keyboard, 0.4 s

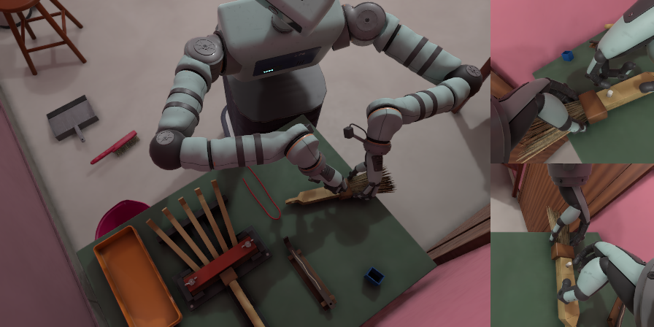R 162 907 366, -5 100 2, 89 6 -45, 20, tips 13 16 90, 14 62 92, 5 37 62. L 243 927 372, -42 90 -11, -35 -5 94, 40, tips 8 -11 106, 23 -61 106, 3 -67 106. Base. Camera 947, -5 90 43, 100 5 0

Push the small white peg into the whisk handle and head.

R> a1 f1 w5 x1 L> x15
